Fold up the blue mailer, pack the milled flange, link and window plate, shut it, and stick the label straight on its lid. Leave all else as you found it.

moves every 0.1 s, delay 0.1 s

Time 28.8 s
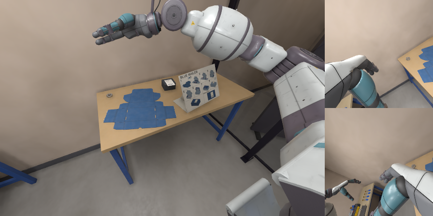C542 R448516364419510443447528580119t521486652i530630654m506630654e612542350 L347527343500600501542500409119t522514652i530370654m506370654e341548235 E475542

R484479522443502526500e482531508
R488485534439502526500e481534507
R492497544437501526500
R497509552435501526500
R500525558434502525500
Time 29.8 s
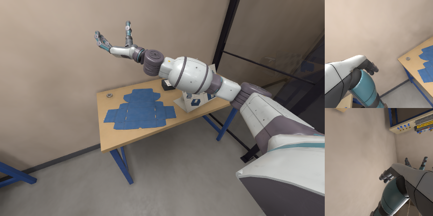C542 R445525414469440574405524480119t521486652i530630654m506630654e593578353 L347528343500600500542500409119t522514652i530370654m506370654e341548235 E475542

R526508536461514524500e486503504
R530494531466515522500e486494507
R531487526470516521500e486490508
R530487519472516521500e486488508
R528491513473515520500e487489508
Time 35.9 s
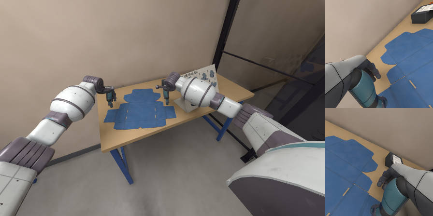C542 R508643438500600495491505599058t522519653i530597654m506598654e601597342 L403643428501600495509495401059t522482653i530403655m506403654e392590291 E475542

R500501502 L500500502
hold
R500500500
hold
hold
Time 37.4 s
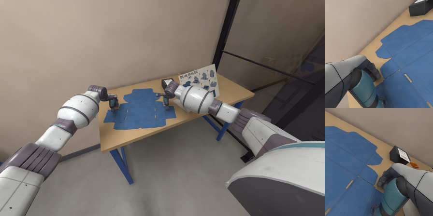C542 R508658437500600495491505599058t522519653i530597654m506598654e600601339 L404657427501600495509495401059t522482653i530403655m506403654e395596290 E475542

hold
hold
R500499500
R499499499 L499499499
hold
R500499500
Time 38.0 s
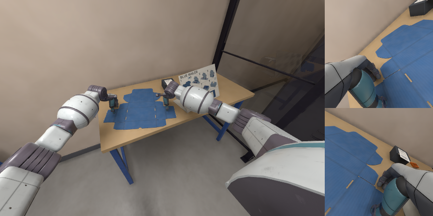C542 R508658436500600495491505599058t522519653i530597654m506598654e600601339 L404657426501600495510495401059t522482653i530403655m506403654e395596289 E475542

hold
hold
L501501500
R500501500
R500502500 L500502500
R500503499 L500502500
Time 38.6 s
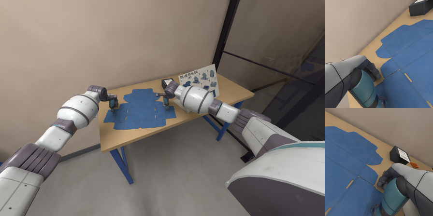C542 R508658436500600495491505599058t522519653i530597654m506598654e600601339 L404658426501600495509495401059t522482653i530403655m506403654e395596289 E475542

L500502500
R500502500 L500502500
R500503500 L500502500
R500502500499500500500 L500503500
hold
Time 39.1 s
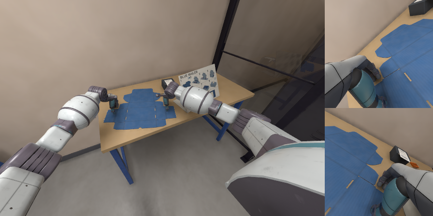C542 R508658437500600495491505599059t522519653i530598654m506598654e600602339 L404659427501600495509495401059t522482653i530403655m506403654e395597290 E475542

L499502500
L499501500
Ri500500501 L500502500
hold
hold
R500503500
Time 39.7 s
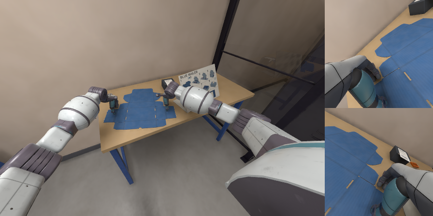C542 R508658437500600495491505599058t522518653i530597655m506598654e600602339 L404660426501600495510495401059t522482653i530403655m506403654e395597289 E475542

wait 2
R499503496499499499500 L501502495
R498502490499498499500 L503503485499498501500
R496502488499495499500i501499499 L504503475499495501500i501500500
R496502491499492499500 L505502467499493500500i501501500
R497502495498491499500 L504502463499492500500i501502500
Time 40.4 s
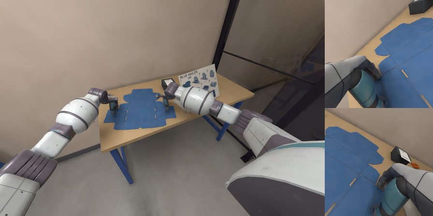C542 R507658433501600496486504599059t522518653i530599655m506598654e602601338 L405660419500600496514496401060t522482653i530401655m506402654e388603281 E475542

R496501496498491500500 L503501463498491500500i500502500
R495501496499490500500i500499500 L504501464498491500500m500501500
R495502496499490500500 L505501465499491499500
R495502496499490500500 L506501464499491499500
R495502495499491500500i500499501 L507501464498491500500
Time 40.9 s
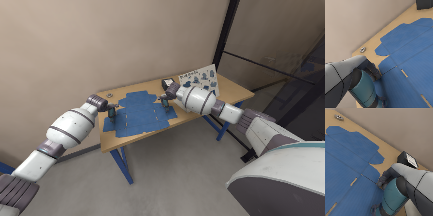C542 R505658431502600495471505596058t522518653i530597654m506598654e603600338 L407660402501600496529496404059t522482653i530402655m506403654e381609268 E475542

R496502492499491500500 L507501465498491500500
R497502488499492500500i501500501 L507501465499492500500i499501500
R500503481499495500500 L507501464499495500500
R503502472 L507501464
R506502466499499500500 L507501464
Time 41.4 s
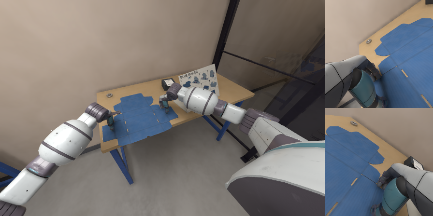C542 R504658424503600496458505591059t522518653i530598655m506598654e609599335 L411660381501600496543496410059t522482653i529403655m506403654e375617251 E475542

R507501464 L507501464
R507501464 L507501464
R506501464 L507501465i501501500
R505501472 L505501472
R502501486i499499499 L503501486i501500500
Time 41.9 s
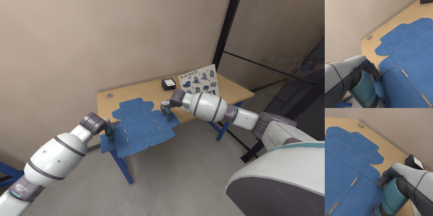C542 R507658406503600496457505590059t522518653i530597655m506598654e620598328 L414660362501600496542496410058t522482653i530403655m506403654e371619238 E475542

R501501497
hold
Ri500501500
R499492499t500498500i500503500m500502500 L499495501i500499500
R498477497i500504500 L498485503
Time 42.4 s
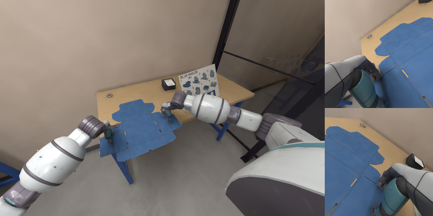C542 R508658404503600495457506590058t522518653i530596654m506598654e620598328 L415660360501600495543495410058t522482653i530404655m506403654e371619237 E475542

R494471490502498502500 L498476505e495490509
R488480478506495504500i500501500 L498474505e495488510
R483493466509494505500 L498481504
R480495462510493506500 L500490502
R479497461510492506500
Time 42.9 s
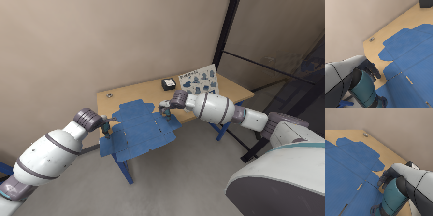C542 R503648396498600503452496588062t521517653i530600654m506600654e624595326 L414649363502600495542495410058t522482653i530403655m506403654e369615241 E475542

R479497462510492506500e510505488
R484497471507494505500
R493499485
R498500497
hold
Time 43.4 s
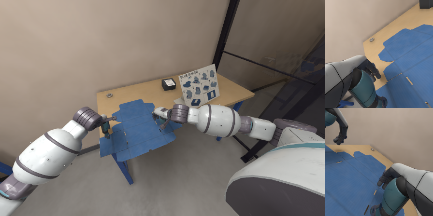C542 R494646380488598517444480580062t522517653i530600654m506600654e628598321 L414648362502600495542495410058t522482653i530403655m506403654e369615241 E475542

hold
hold
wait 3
Lt500501500i499498500m500501500
Lt500507502i498490502m500511496
Lt500519501i495480501m501531476
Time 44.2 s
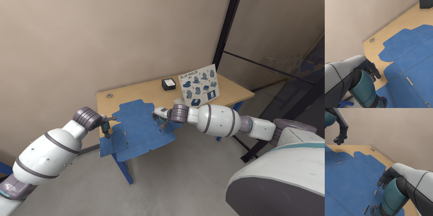C542 R494646380488598516444480580062t522517653i530600654m506600654e628598321 L414648362502600495542495410059t522482653i530402655m506404654e369615241 E475542

Lt500526499i493473498m502539453
Lt500524497i494482497m502528448
Li496488497m502511465
Lm501501487
Lm500500495
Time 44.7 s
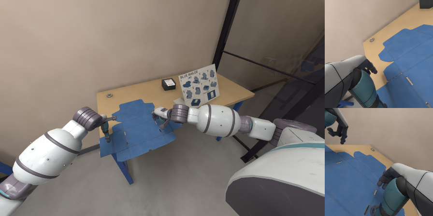C542 R494646380488598516444480580062t522517653i530600654m506600654e628598321 L414648362502600495542495410084t521513652i522372653m509445596e369615241 E475542

hold
R498501493 L499500506499500499500t500492501i500510502
R492503478 L497500519497500498500t500488501i500513502
R486505466 L495500531495500497500t500486501i500514501
R484506461 L493500535494500497500t500488500i500511500
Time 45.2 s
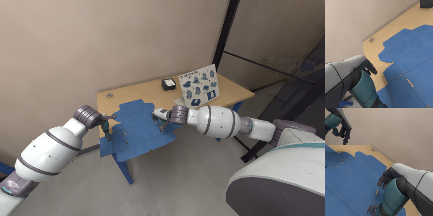C542 R493646376488598516444480581062t522517653i530600654m506600654e627599320 L413648366503600493542492410074t522506653i522379655m508445593e370615245 E475542

R486509466 L493499535494500497500t500489500i500510500
R490519475500500500500 L494498534495500498500t500490500i500510497e512487533
R494521486 L495499534495500498500t500491496i500511491e513486533
R498513494 L494499534495500498500t501490489i500505495e515486533
L494500534495500497500t500495495i501504493
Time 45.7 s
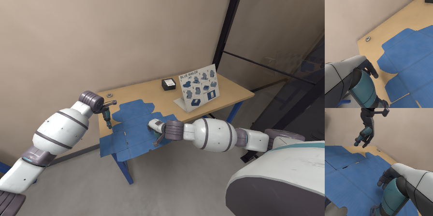C542 R487654361488598516444480581062t522517653i530600654m506600654e623609316 L410648386509598480541478412044t522487651i522400649m508445593e379607267 E475542

L494499533495500497500t499500500
L494500531495500498500t500499497i501502496
L495500529496500498500t501495495i500501501
L495501528497500499500t501499496i500500499
L496501526497500499500t500500498i500500499
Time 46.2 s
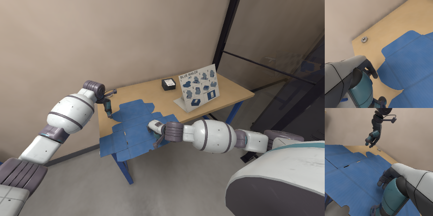C542 R487654361488598516444480581062t522517653i530600654m506600654e623609315 L408648400514595471539468414037t522482644i523403644m508445593e388601281 E475542

L496501525497500499500
L496501525497500499500
L496502524497500499500
L496503523497500499500
L497506520498500499500
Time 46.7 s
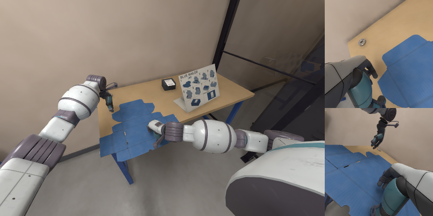C542 R487654361488598516444480581062t522517653i530600654m506600654e623609316 L406649413517592464538460417037t523481642i523403643m508445593e400590296 E475542

L498510515499500500500
L499517509
L499522503500500501500
L499521500
L500512500
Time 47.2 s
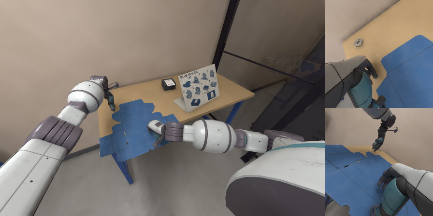C542 R486654361488598516444480581062t522517653i530600654m506600654e623609315 L405656420518590460537456418037t523481642i523403643m508445593e413581306 E475542

L500503500
hold
hold
hold
hold
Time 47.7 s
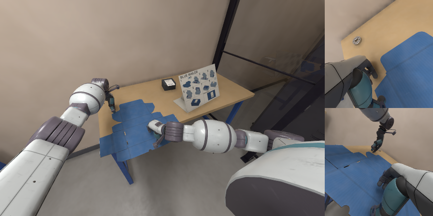C542 R487654361488598516444480581062t522517653i530600654m506600654e623609316 L405659420518590461538457418037t523481642i523403643m508445593e414582306 E475542

L501500501
hold
hold
hold
R500505500
R500511500
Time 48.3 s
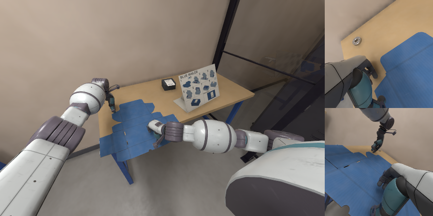C542 R487654361488598516444480581062t522517653i530600654m506600654e623609316 L405659420518590461538457418037t523481642i523403643m508445593e415582307 E475542

R500513500
R501512500
R501508500 L503500494
L506500486
L507500482e474523478
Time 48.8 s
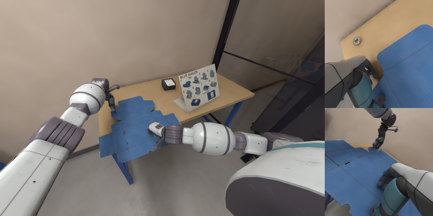C542 R487660361488598516444480581062t522517653i530600654m506600654e623611314 L406659418517590461538457418037t523481642i523403643m508445593e410587302 E475542

L507498482e477517481
L508495483
R500500500501499499500t500498500i500501500m500502500 L507494485
R497493500503494493500t500494500i500505500m500505500 L504495492
R493485500504488486500t499492500i500506500m500506500e484491524
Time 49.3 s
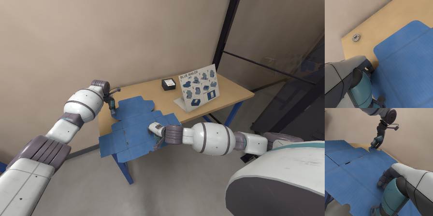C542 R487660361489598516444480580063t522516653i530600654m506600654e623611314 L409657410517591461538458418037t523481642i523403643m508445593e401594295 E475542

R490483501505486482500t500495500e478490529 L500499500
R489486502506485482500t500499500
R489491502510485484500
R489496503513485487500
R488501504515485489500
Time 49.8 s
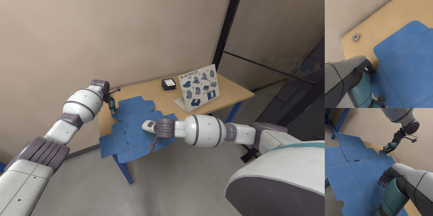C542 R483653362513594532420491559075t521510653i530606654m506606654e612608327 L410657410518590461538457418037t523481642i523403643m508445593e401594294 E475542

R487504506516485490500
R487506507516485490500
R487506507515485490500
R488505507516485490500
R489506506515486491500 L500500500
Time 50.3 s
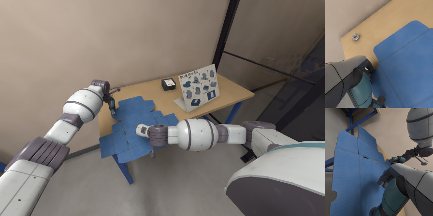C542 R476654367517577561406494532075t521511653i530606654m506606654e606609330 L410657410518590461538457418037t523481642i523403643m508445593e401594294 E475542

R491510504512489493500e494500504
R494514503508493495500
R497518502504496498500
R499520500
R502518500499500499500i502503501
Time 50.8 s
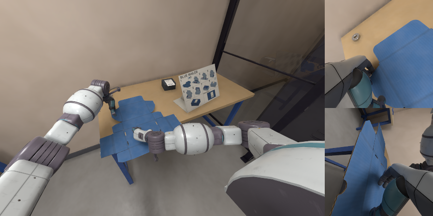C542 R471659369512564576402498517073t521511653i526602654m506606654e604611330 L410656410518590461538457418037t523481642i523402643m508445593e401594295 E475542

Ri505504501
Ri507504502
R501514503t503498500i508504501
Ri509505502
Ri510506501
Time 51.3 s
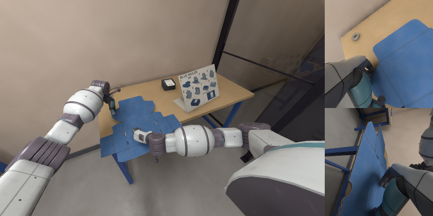C542 R471659369511564576402496517073t519511653i524602654m506606654e605611330 L410657410518590461538457418038t523481642i523402643m508445593e401594295 E475542

Rt504499501i511506502 L498498504i500501501
Ri512507501 L498498505
Rt505499500i512507501 L498498505i500502500
Rt504498500i512508501
Rt504498500i513508501
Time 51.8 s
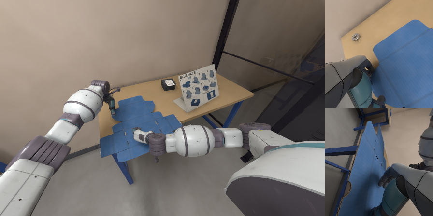C542 R471659370511563577402495518073t521511653i526602654m506606654e605611330 L409656410518590461538457418037t523481642i523403644m508445593e401594296 E475542

Ri511509500
R501516502i512509500 L499497502501500500500
Ri513510500 L503484495505500501500
L508469486509501503500
Ri514510500 L510460478512503502500
